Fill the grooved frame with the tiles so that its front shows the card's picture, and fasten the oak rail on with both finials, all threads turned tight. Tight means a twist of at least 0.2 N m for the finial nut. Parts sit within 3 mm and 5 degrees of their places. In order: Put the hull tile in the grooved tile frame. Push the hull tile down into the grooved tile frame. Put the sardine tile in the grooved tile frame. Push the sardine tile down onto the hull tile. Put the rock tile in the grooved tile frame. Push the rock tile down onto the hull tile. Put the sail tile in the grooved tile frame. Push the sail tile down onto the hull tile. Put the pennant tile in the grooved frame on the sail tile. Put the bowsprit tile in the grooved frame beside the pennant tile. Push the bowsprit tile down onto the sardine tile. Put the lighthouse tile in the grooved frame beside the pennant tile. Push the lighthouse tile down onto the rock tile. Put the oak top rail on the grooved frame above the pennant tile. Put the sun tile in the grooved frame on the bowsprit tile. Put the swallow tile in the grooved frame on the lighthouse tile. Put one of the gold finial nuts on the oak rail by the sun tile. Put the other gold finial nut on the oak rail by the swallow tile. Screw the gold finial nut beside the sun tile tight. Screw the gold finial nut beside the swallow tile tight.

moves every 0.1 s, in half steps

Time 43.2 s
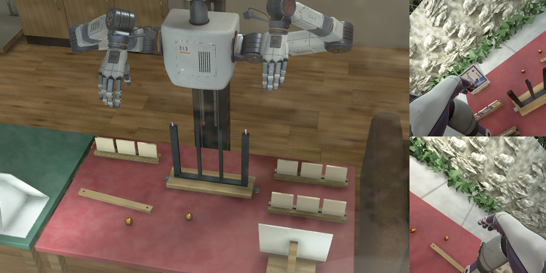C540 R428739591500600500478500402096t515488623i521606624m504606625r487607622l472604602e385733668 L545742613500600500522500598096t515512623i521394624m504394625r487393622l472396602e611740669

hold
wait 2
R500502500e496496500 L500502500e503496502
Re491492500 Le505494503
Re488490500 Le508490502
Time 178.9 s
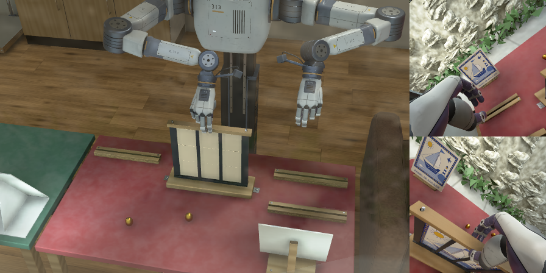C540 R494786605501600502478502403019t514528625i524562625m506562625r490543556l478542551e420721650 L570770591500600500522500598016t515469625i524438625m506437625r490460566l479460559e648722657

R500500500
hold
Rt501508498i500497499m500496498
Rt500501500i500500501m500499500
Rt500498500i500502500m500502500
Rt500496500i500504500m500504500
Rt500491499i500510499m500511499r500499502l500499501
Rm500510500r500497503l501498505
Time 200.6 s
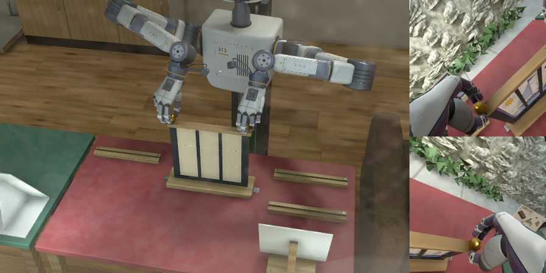C540 R463780612500600501451500413028t515525624i524568626m506568625r490540565l479539559e417718690 L525781598499600500531500595028t515475624i523432625m506432625r490458562l479461557e619746618

R498500499501388498500 L499500497501386498500r500500502l500499503e402438475
R498502499498390499500 L500500500501388498500r500500502e401416493
R498502499499394497500 L499500502499394497500e403394517
R498502499499398497500e450592504 L499498502500396496500r500501501e402384537
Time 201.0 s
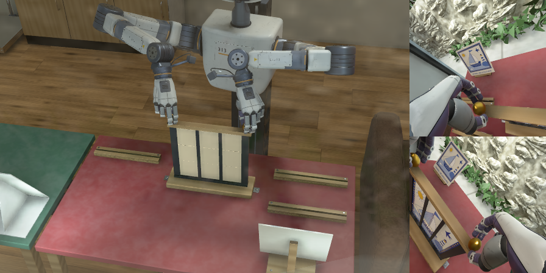C540 R463780613499600500523500403028t515525624i524568626m506568625r490540566l479539559e403730699 L525781598499600500459500591028t515475624i523432625m506432625r490458564l478461559e601731617

R498500499501398498500e460614478 L500498500502396497500e399388549
R498502499501396498500e475614459 L501498498501394498500r500501501e400406552
R497504498501394498500 L501500498500394500500e409438541
R501502498501396498500 L501500498498396499500r500501501e418464528
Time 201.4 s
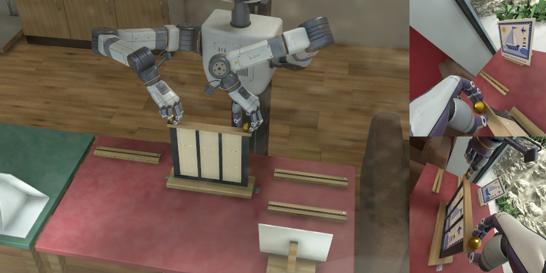C540 R462781613499600500575500434028t515525624i524568626m506568625r490540566l479539559e398750693 L525781598500600500413500550028t515475624i523432625m506432625r490459565l478461559e582713626

R503500499501406498500 L501498498500406500500e432478519
R503500499501426498500t500504500i500494499m500495500 L501498498500426500500t500495500i500503500m500504500
R500500500500452500500 L500498500500454500500
R500500500500476500500t500504500i500494500m500495500 L502502501501480498500t500495500i500503500m500504500
